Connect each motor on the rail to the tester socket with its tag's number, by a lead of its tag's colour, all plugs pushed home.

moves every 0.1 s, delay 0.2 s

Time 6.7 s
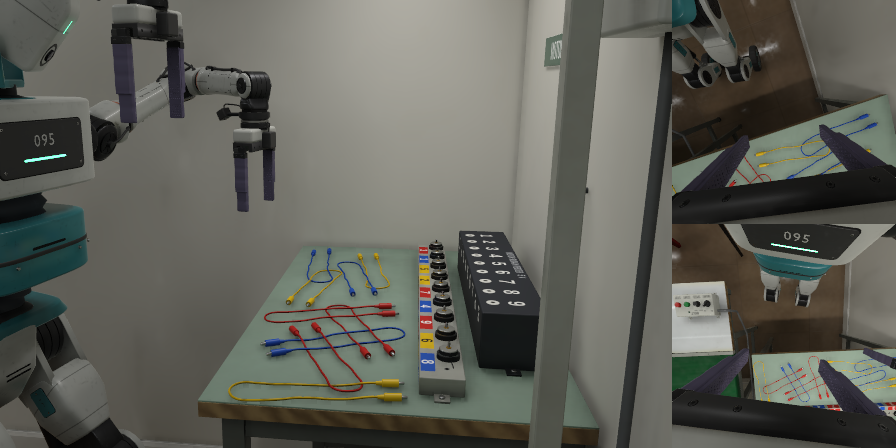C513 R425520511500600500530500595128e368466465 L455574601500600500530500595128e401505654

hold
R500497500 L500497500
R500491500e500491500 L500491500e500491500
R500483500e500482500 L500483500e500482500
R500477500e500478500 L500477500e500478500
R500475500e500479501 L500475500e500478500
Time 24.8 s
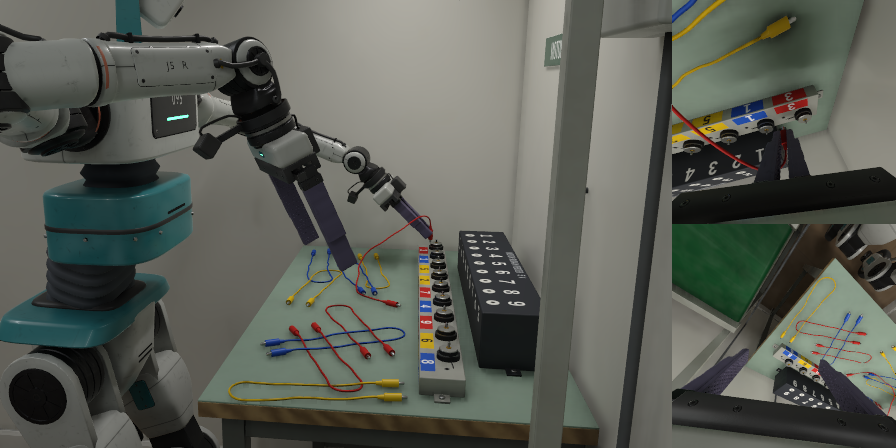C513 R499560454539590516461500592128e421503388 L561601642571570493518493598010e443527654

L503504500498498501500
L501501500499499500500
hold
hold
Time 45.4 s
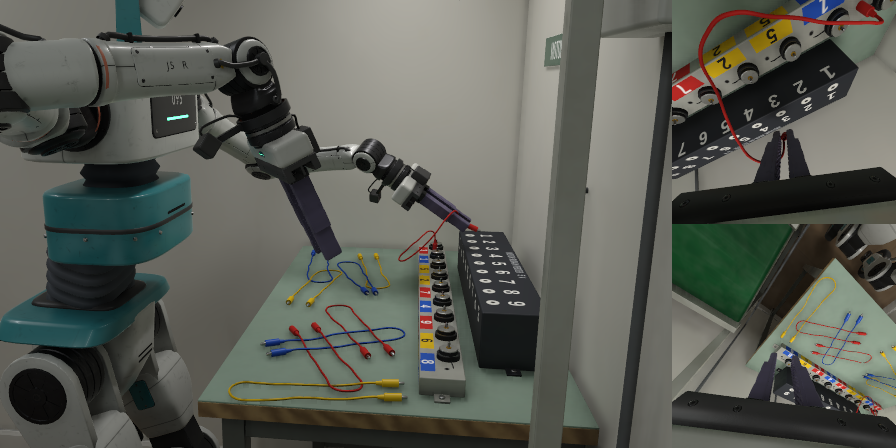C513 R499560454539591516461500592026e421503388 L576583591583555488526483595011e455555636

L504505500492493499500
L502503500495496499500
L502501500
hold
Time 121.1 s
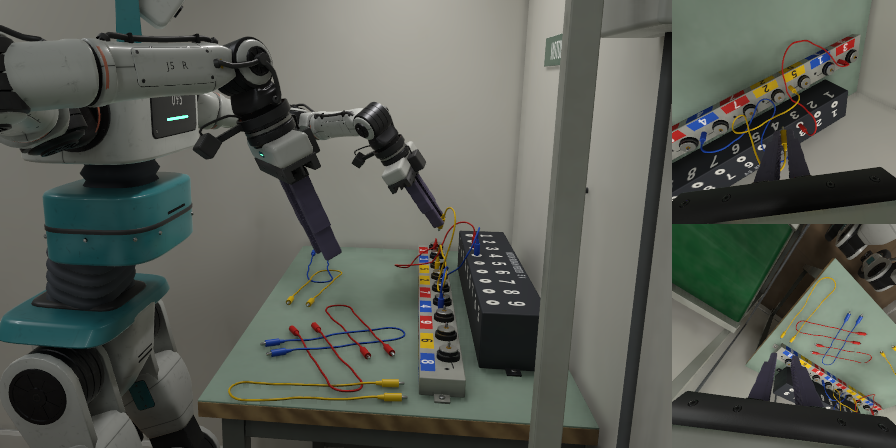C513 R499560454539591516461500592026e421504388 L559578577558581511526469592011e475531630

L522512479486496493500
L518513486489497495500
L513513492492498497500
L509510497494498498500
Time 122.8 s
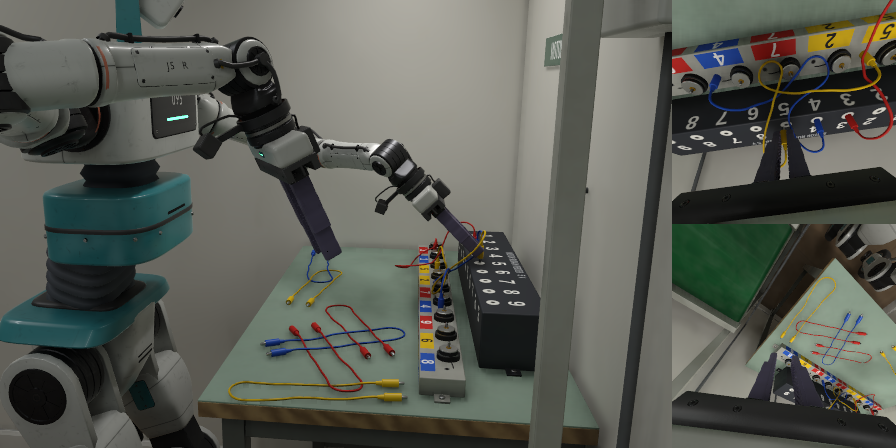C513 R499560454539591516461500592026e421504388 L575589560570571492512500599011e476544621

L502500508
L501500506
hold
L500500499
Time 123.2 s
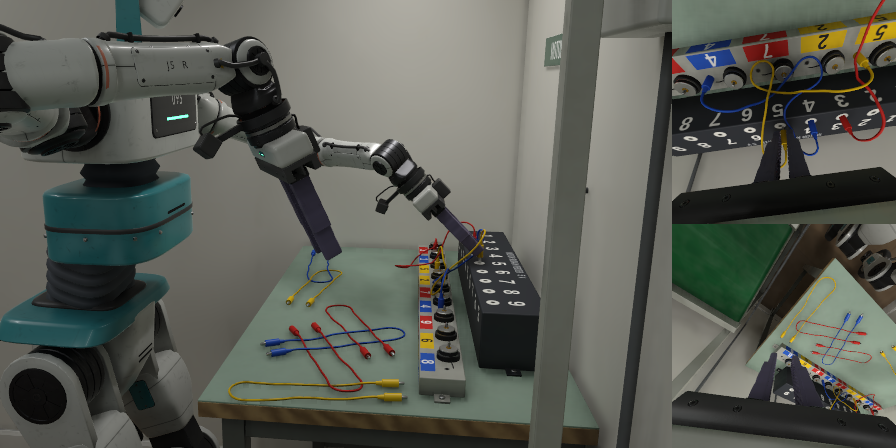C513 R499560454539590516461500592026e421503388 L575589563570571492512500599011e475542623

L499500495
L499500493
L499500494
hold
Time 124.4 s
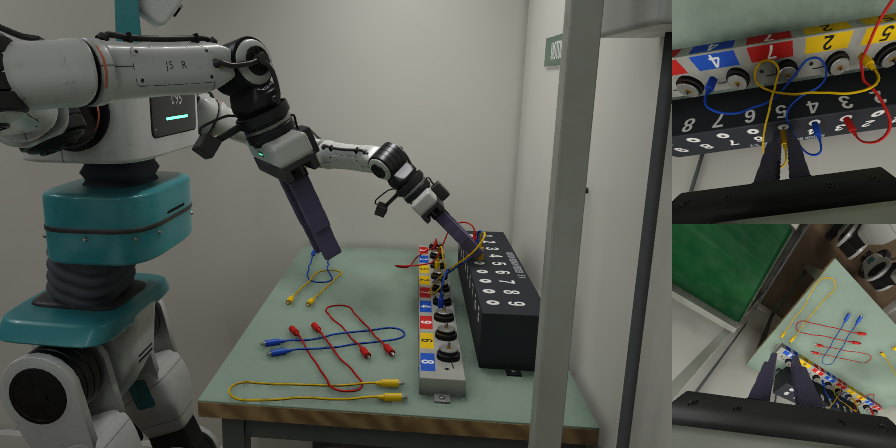C513 R499560454539590516461500592026e421503388 L575590561571570492512500599011e476543622

L499507500
L498509500
L498511500500500502500
L498514500
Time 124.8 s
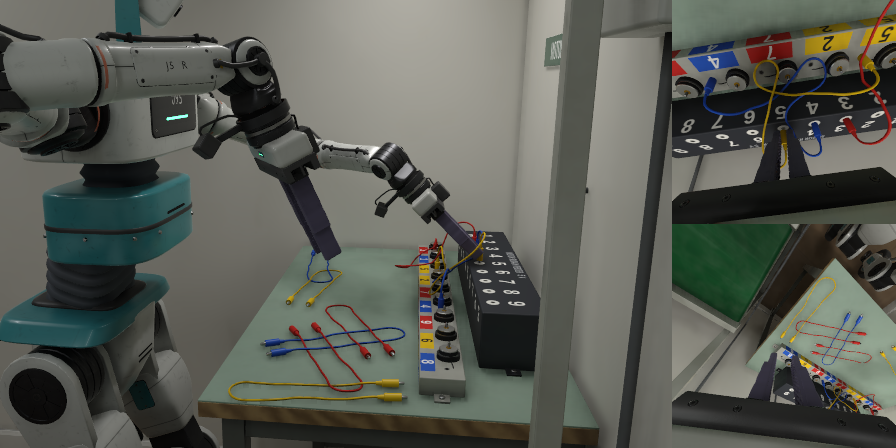C513 R499560454539590516461500592026e421503388 L575591562571570492512500599011e475544622

L497519501501500504500
L496524501
L496522501
L496521501
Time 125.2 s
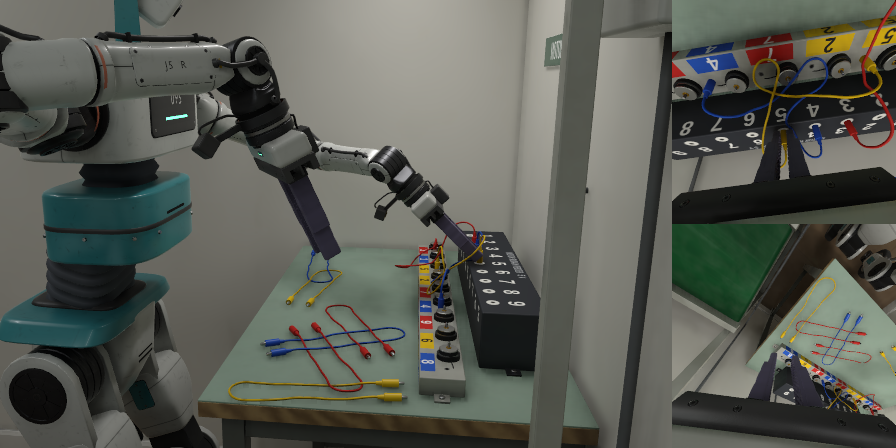C513 R499560454540590516461500592026e421503388 L575592562571570492511500599011e475545621

L497515500501500505500
L498508500501500504500
L499504499500500503500
L500502499
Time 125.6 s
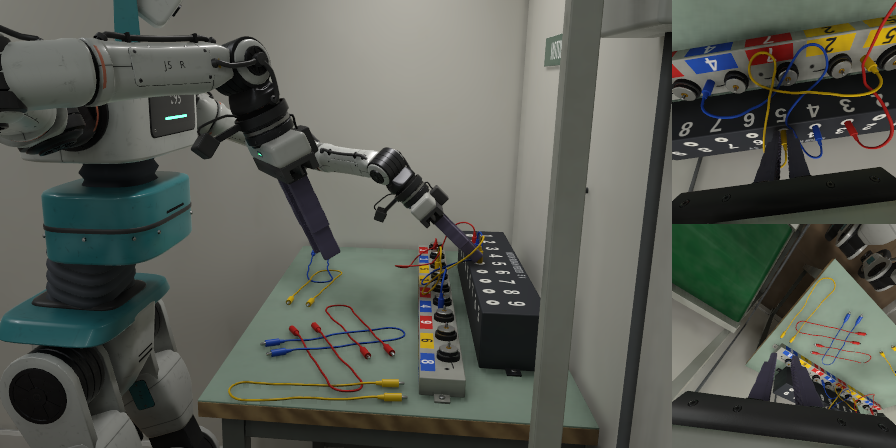C513 R499560454539590516461500592026e421504388 L575592562572569492511500599011e475545621

hold
hold
L499502499500500500511
hold
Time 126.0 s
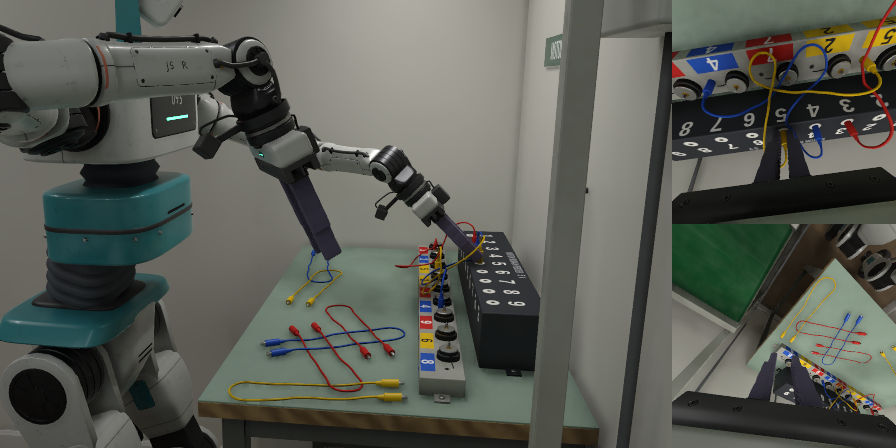C513 R499560454539590516461500592026e421503388 L575592562571570492511500599011e475544621

L500502499500501501500
hold
L500501501
hold
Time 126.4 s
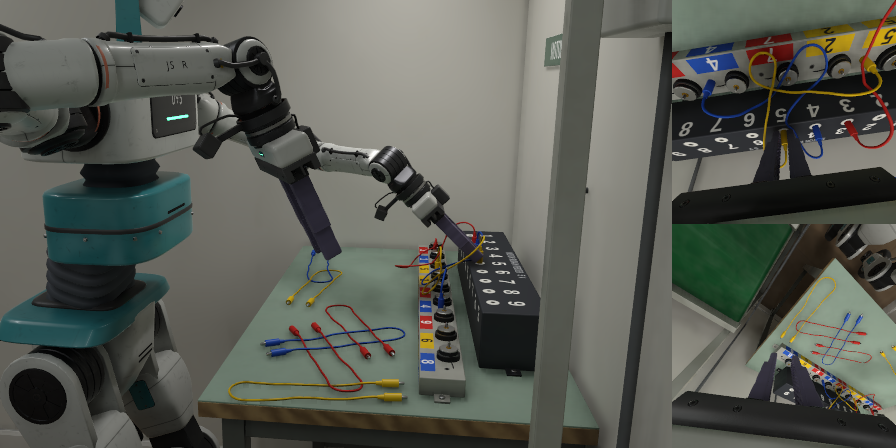C513 R499560454539590516461500592026e421503388 L575592561570570492512500599022e476544621

L499500501
L496497501
L491492499499499501500
L481487495492495502500
L473485489485491504500e492498513
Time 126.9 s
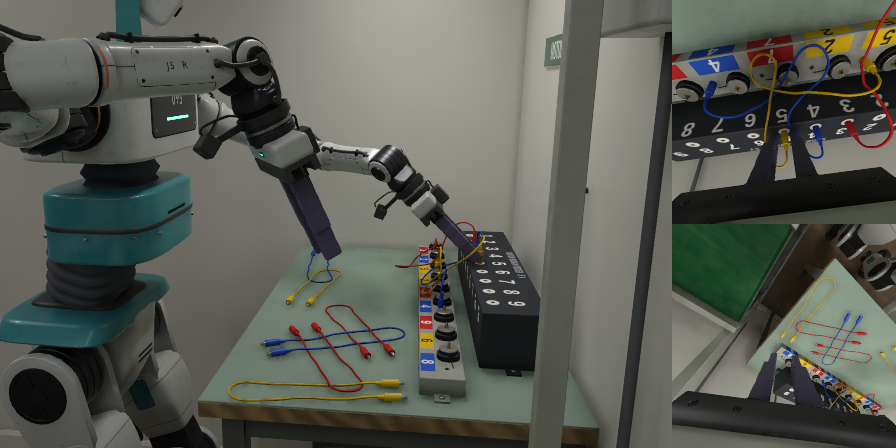C513 R499560454539591516461500592026e421503388 L574591561570571492512500599022e475544622

L468491484477487508500
L468495480472484511500
L468501478470482514500
L468503476471481515500
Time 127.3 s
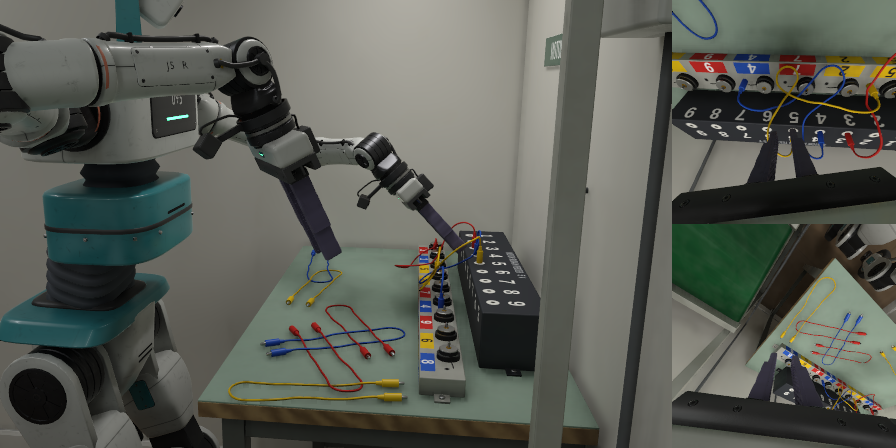C513 R499560454539591516461500592026e421503388 L561586556566573483494527596022e471546627

L469506475472481516500
L470508474472481518500
L471510475473481519500e491516497
L472512475475480520500e491516496
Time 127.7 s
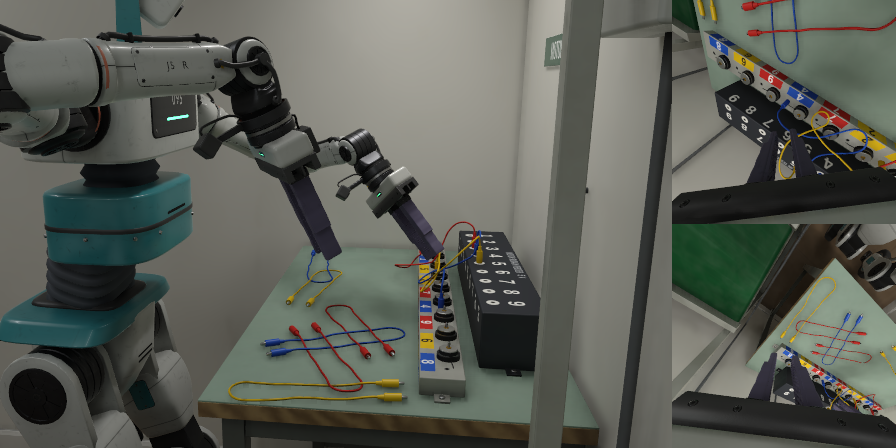C513 R499560454539591516461500592026e421503388 L549588547557576469464557574022e467551627

L473513474476480521500
L474514473477481522500
L475516474478481524500
L476517475480482524500
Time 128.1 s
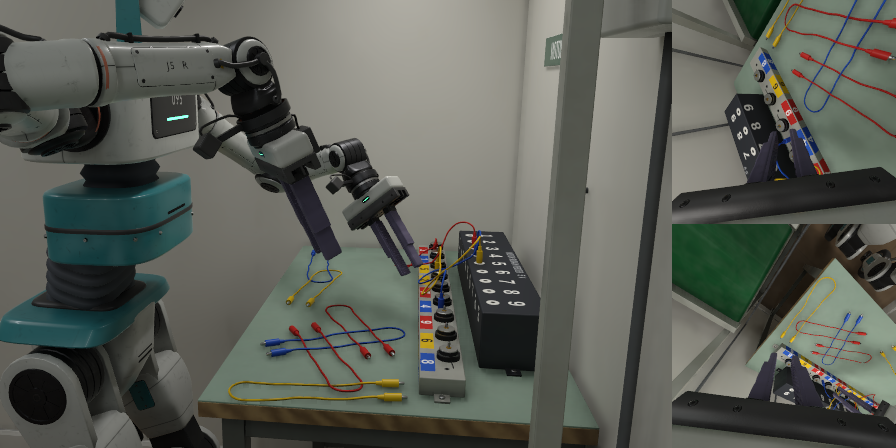C513 R499560454539590516461500592026e421504388 L535593534544576453425560527022e461561624

L479518477483483523500
L483518480485485521500
L487517483488488519500
L490516486490490516500
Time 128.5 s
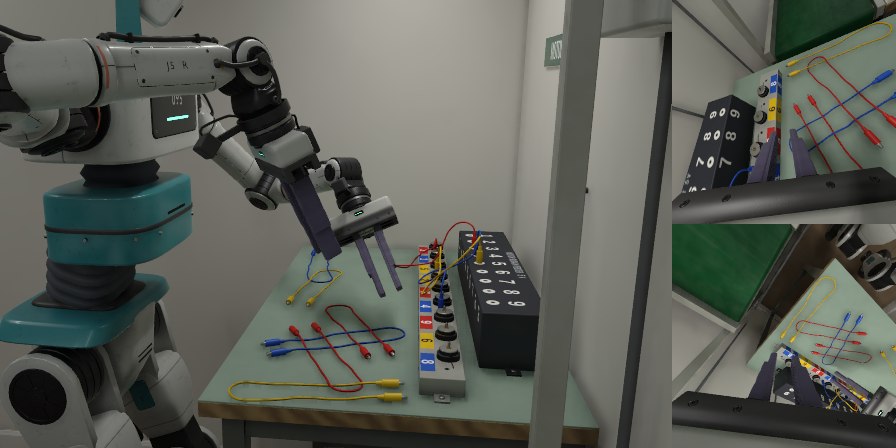C513 R499560454539591516461500592026e421504388 L525601523531574441406531489022e456570618

L494513489492492513500
L496511493495494510500
L498508496497496507500
L500506498498497504500
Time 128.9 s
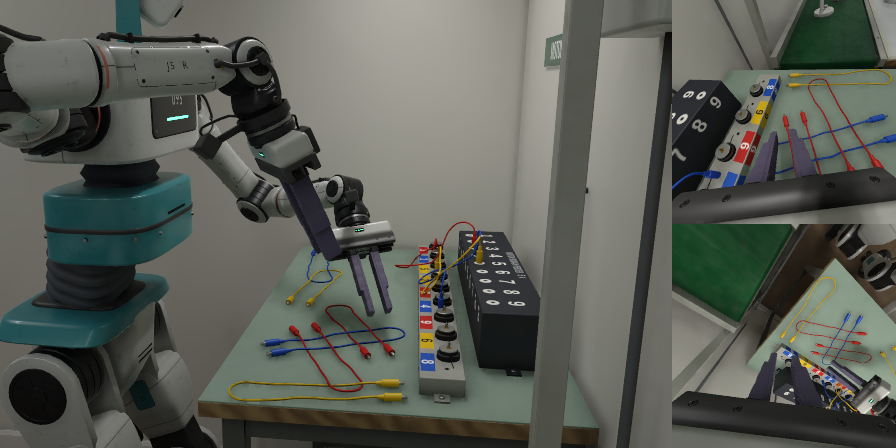C513 R499560454539591516461500592026e421504388 L522607517523571434404506472022e454575614

hold
hold
hold
L501500496
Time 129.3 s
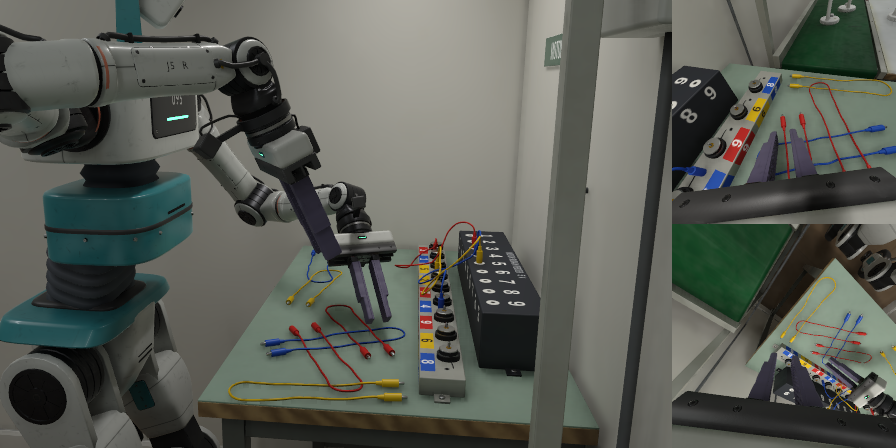C513 R499560454539591516461500592026e421504388 L521610516522571433405500469022e453575613

L503501492
L505504486e507500490
L506507482500499500500
L506510481
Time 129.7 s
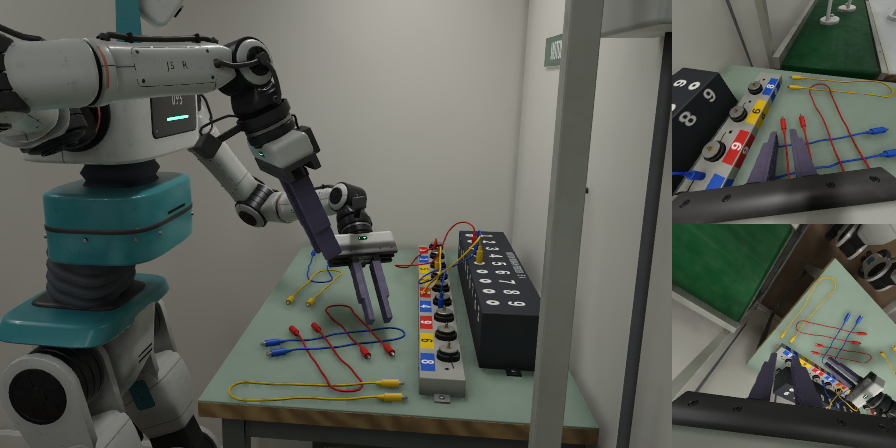C513 R499560454539591516461500592026e421504388 L522610515522571433405500469022e454576611

L506512482500499500500
L504513486500499500500
L502512491500499500500
L501508496
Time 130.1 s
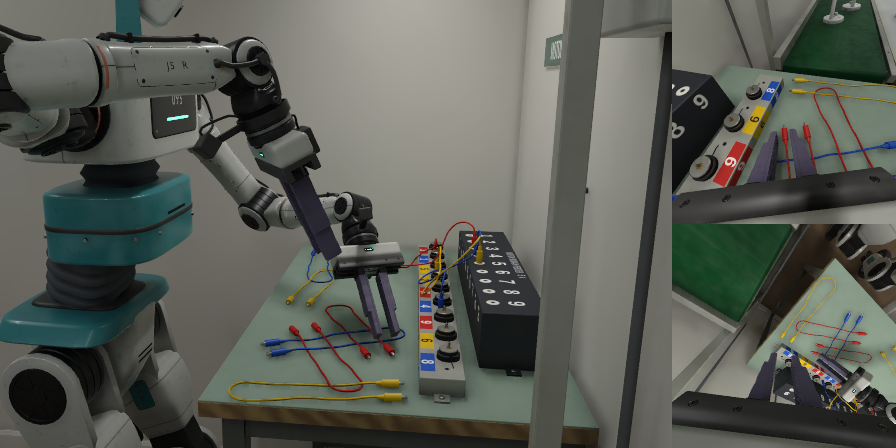C513 R499560454539591516461500592026e421504388 L525615506522571433405500468022e457577603

L501506499
hold
hold
L500500500500500500478
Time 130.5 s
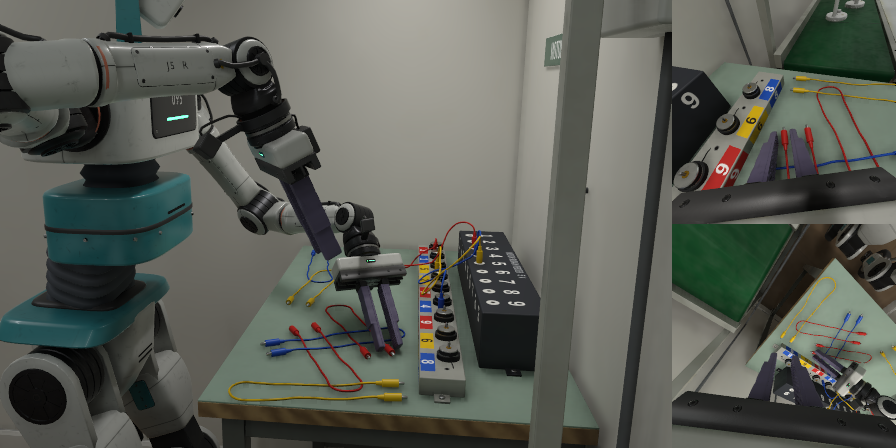C513 R499560454539591516461500592026e421504388 L526618504523571433406500467022e456578601

hold
hold
hold
hold
hold
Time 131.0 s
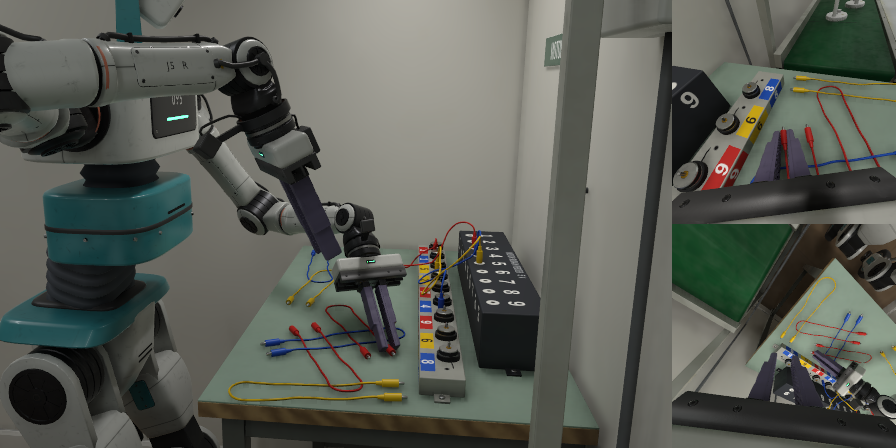C513 R499560454539591516461500592026e421504388 L526618504523571433406500467010e456578601

hold
L500495501501501498500
L501489504503503495500
L504483510507508487500
L507480517512513480500
L509479525517517475500
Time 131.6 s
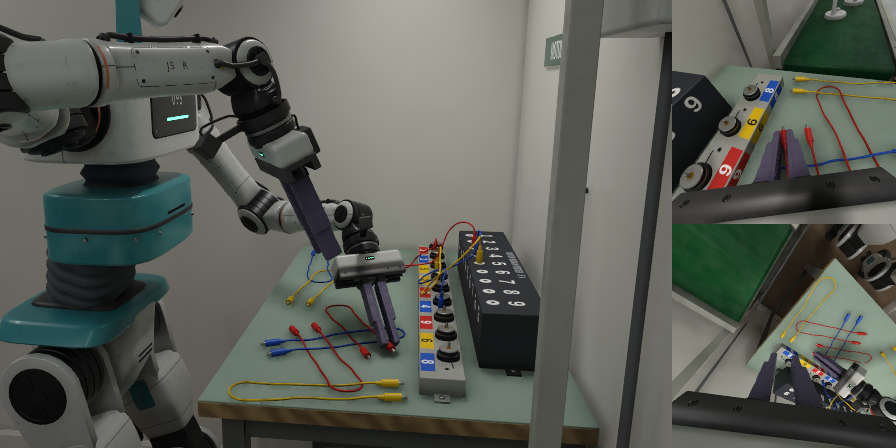C513 R499560454539591516461500592026e421504388 L526615505525572435405507471010e457576604

L512481531520520472500e511479527
L514483534521521473500e510477528
L514486535523521474500e509477525
L515488535525521475500
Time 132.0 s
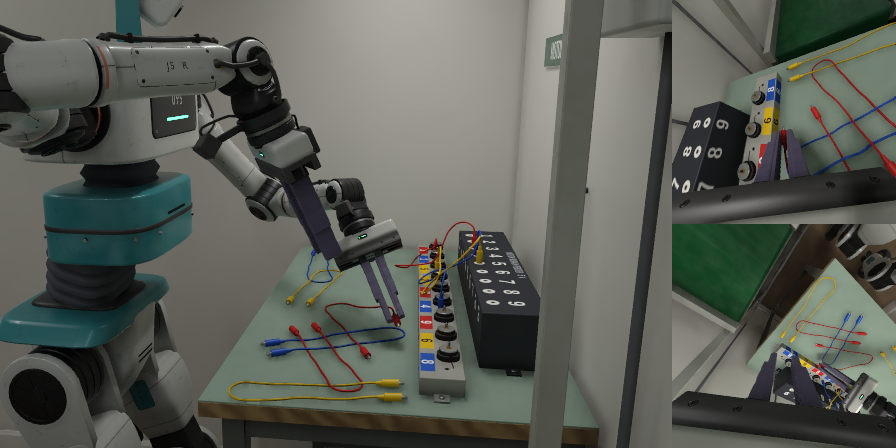C513 R499560454539590516461500592026e421504388 L530607515537575445410543499010e461570612

L516489535526522477500
L517491536527522479500
L517493536528521480500
L518495536529521481500
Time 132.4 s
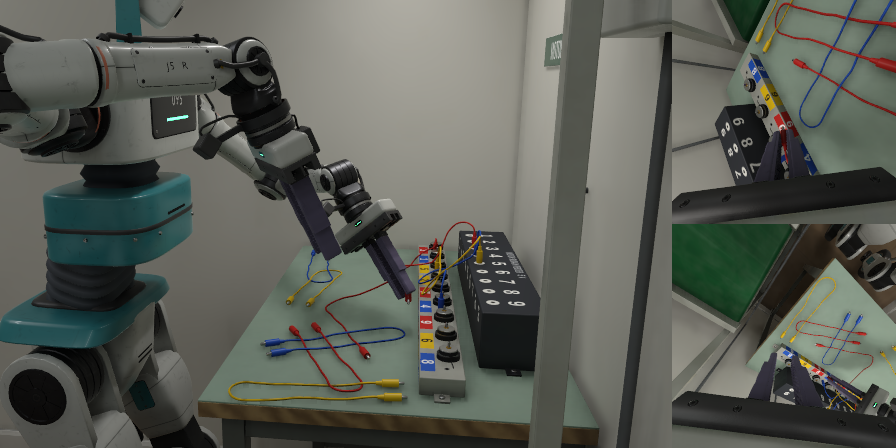C513 R499560454539590516461500592026e421504388 L537600533551576461444564552010e464558624

L519497534530520483500
L519499531528518486500e505482509
L518502527526516489500
L517505522523514491500
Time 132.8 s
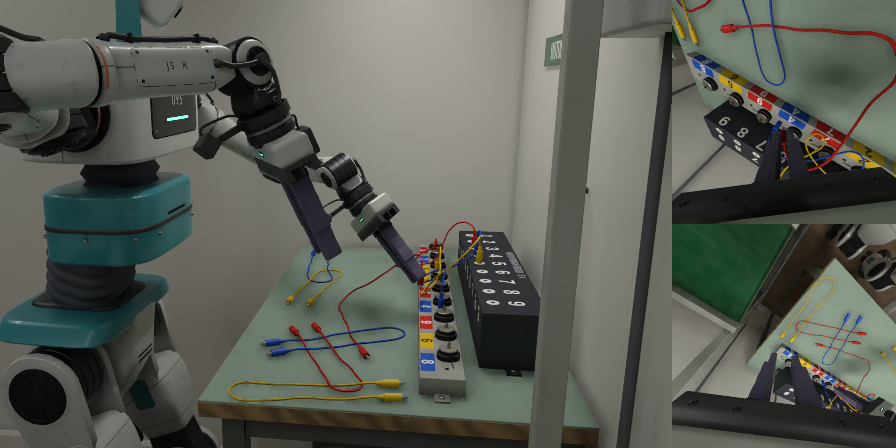C513 R499560454539590516461500592026e421504388 L545599548562575477482542589010e466550630

L515507517519512493500
L512508510515509495500
L510507505512507496500
L507506502509504497500
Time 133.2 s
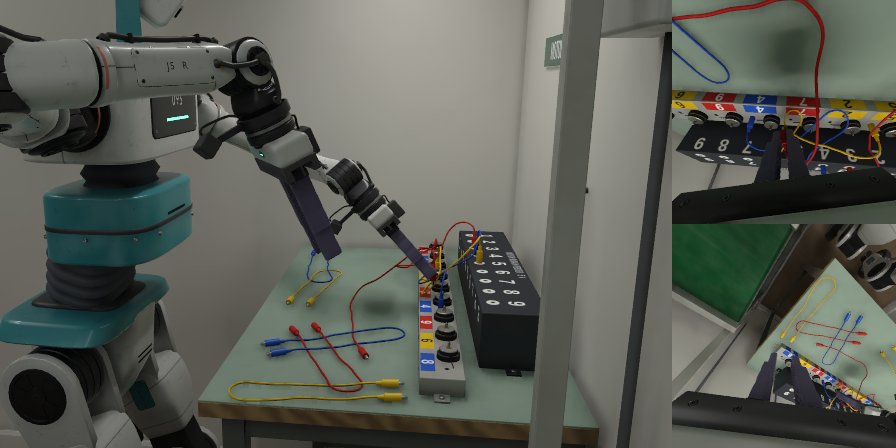C513 R499560454539591516461500592026e421504388 L552601558568572488505512599010e468547630

L504504500505502498500
L501502500502501499500
hold
hold
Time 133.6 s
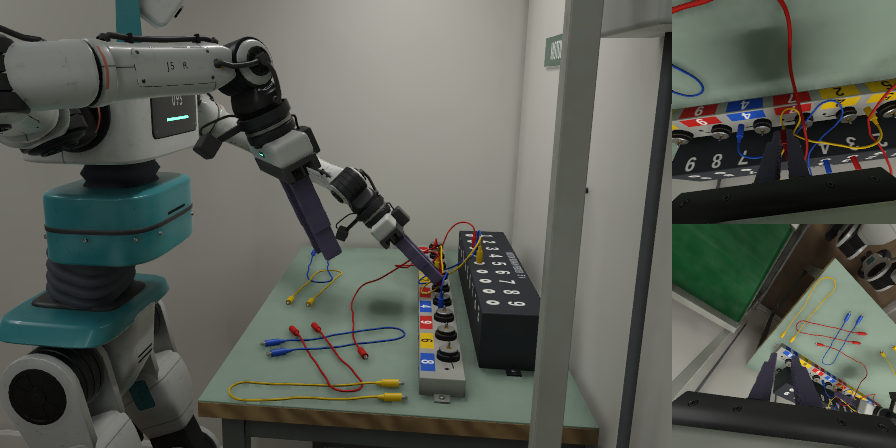C513 R499560454539591516461500592026e421504388 L555603558570571492511500599010e469548628

hold
L503500497
L505501495
L504505496
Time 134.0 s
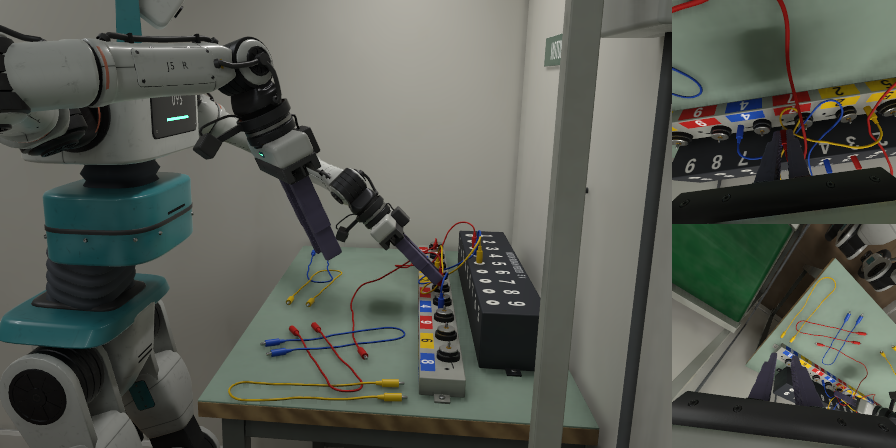C513 R499560454539591516461500592026e421504388 L555603558570570492511500599010e469548627

L501509499
L497508503
L494504505
L494501505
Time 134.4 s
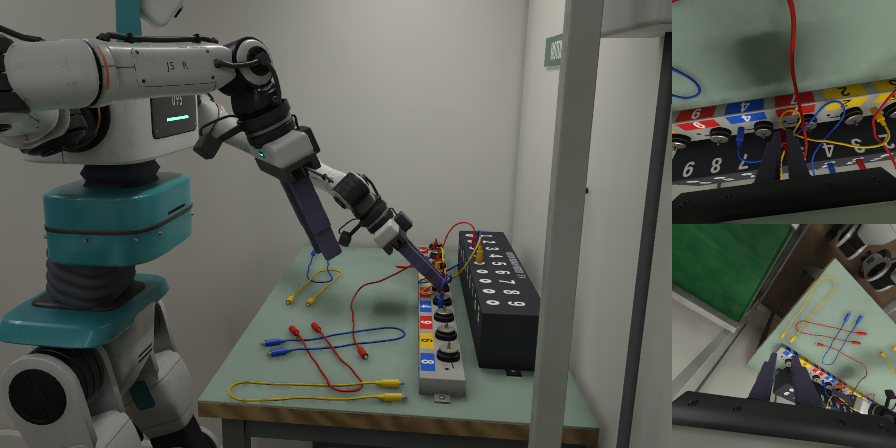C513 R499560454539591516461500592026e421504388 L556606557571570492511500599010e469549626

L497500503
L500500501
L502500499
hold
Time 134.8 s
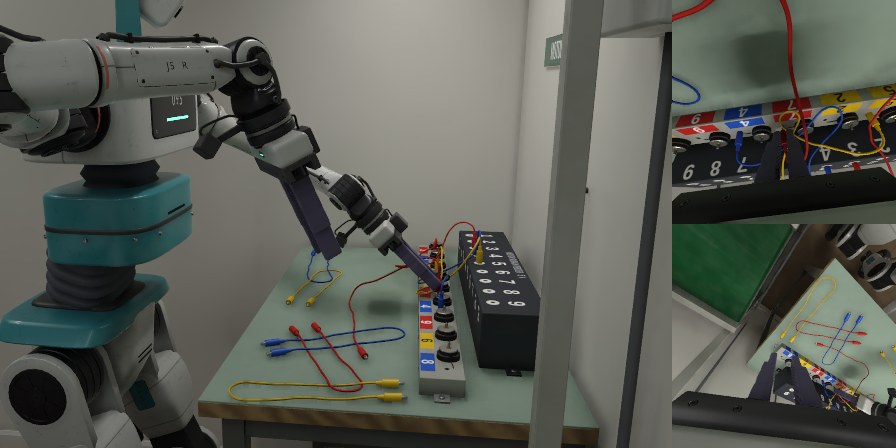C513 R499560454539591516461500592026e421504388 L554607559571570492511500599010e468549628

hold
L500501500
L500502500
L500505500500501501500
L499507500
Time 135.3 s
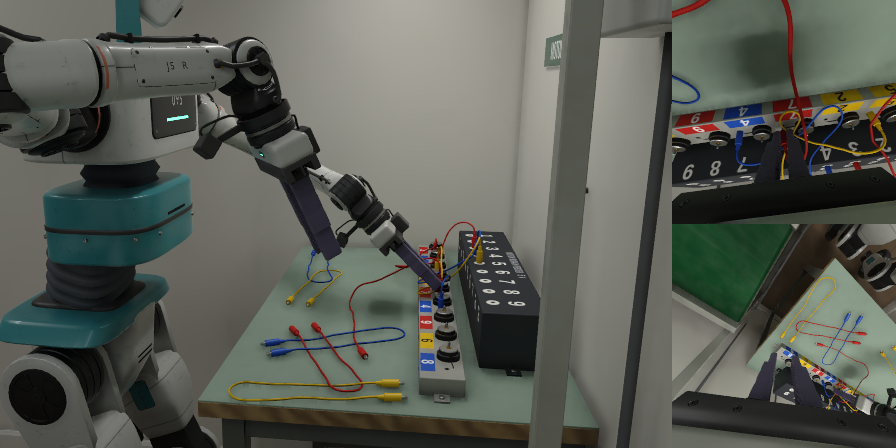C513 R499560454539591516461500592026e421504388 L554607558571570492511500599010e468549628

L499505500
hold
hold
L498506501
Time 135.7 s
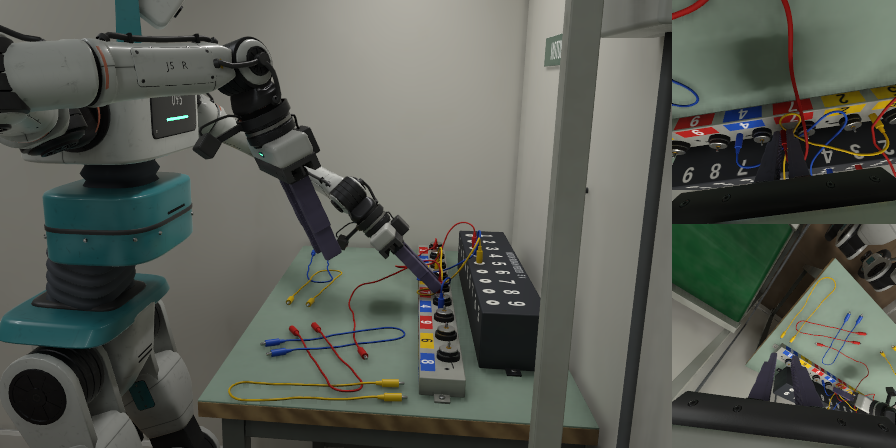C513 R499560454539590516461500592026e421504388 L555608558571570491512500599010e468550628

L498508501
L497510501500499502500e501499499
L497513501
L496518502501500503500
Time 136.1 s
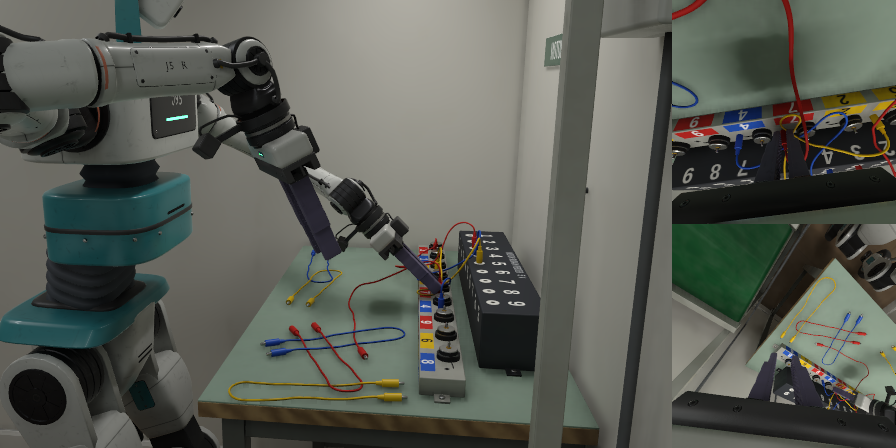C513 R499560454539590516461500592026e421504388 L555609558571570491512500599010e468550628

L495521502501500504500
L495521502
L495520502
L496514502501500504500
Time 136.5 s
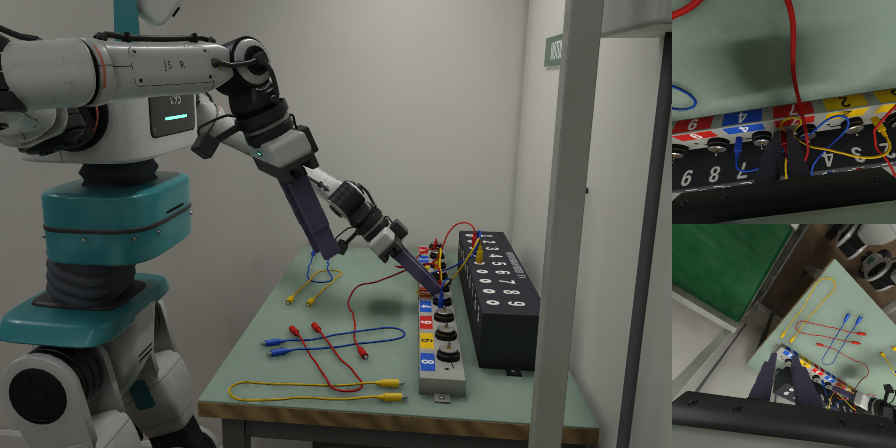C513 R499560454540590516461500592026e421503388 L555610558572569492512500599010e468550627

L498507501
L499503501500500503500
L499501500
hold
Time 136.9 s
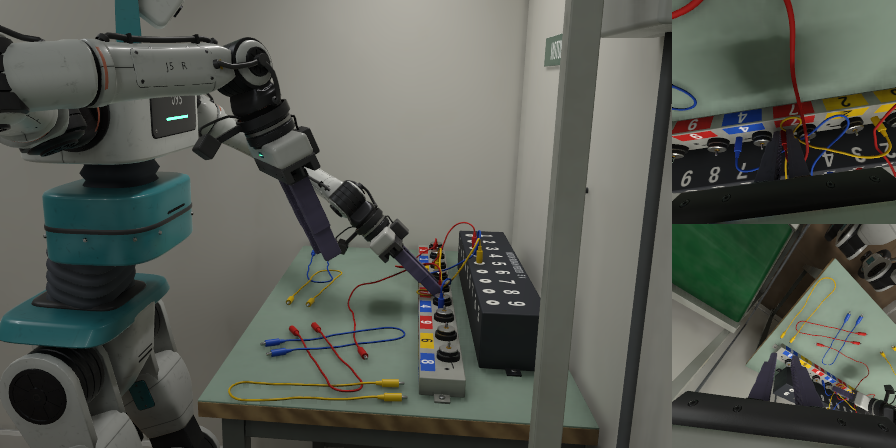C513 R499560454539591516461500592026e421504388 L555610558571570492512500599010e468550627

hold
hold
L499501500500500501512
hold
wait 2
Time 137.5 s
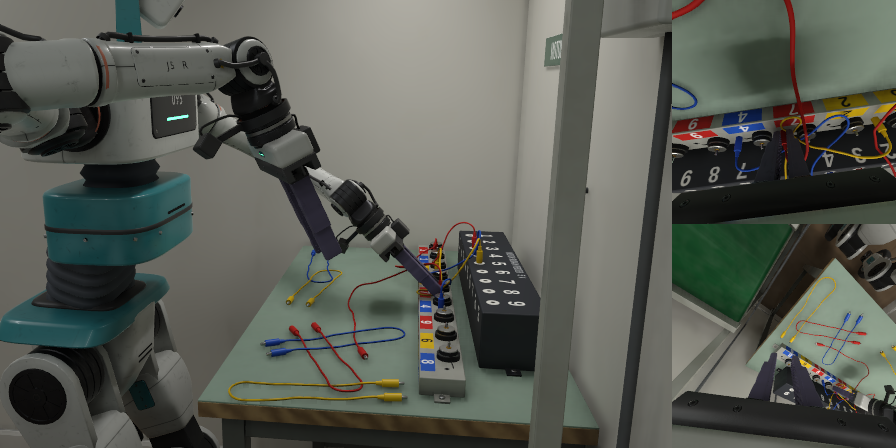C513 R499560454539590516461500592026e421503388 L554610558570571492512500599018e468550627

L498497500
L494492500
L486486497495497501500
L478482492486492504500
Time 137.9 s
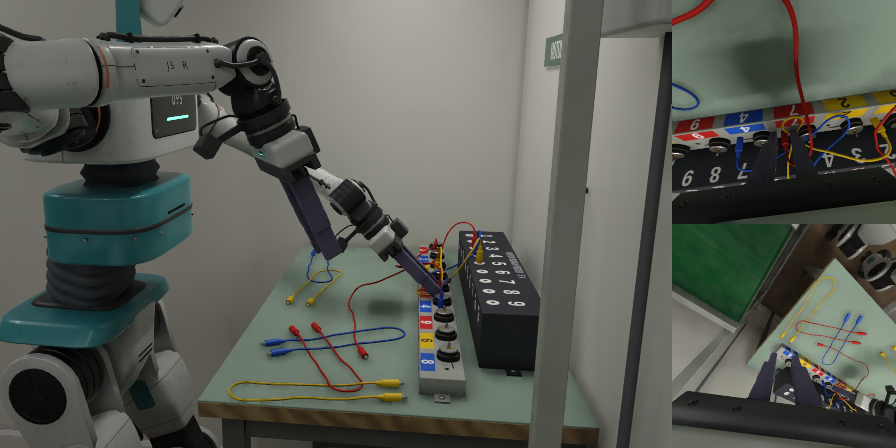C513 R499560454539591516461500592026e421503388 L553609558570571492512500599022e468550627

L473482486478487508500
L471485481471483512500e491500509
L471489476467481515500
L471492474467479517500
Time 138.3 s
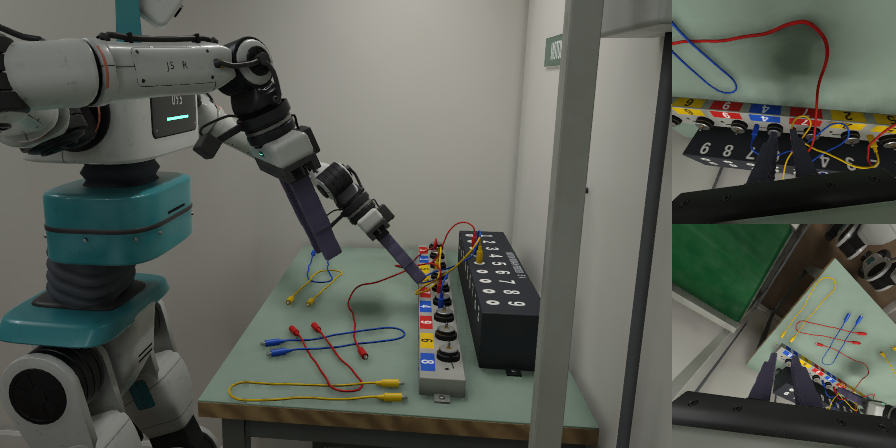C513 R499560454539591516461500592026e421503388 L542601552564574481491532595022e464549632

L472495472469479519500
L473498471470479521500
L473500470472479522500
L474502470473478524500e494516492
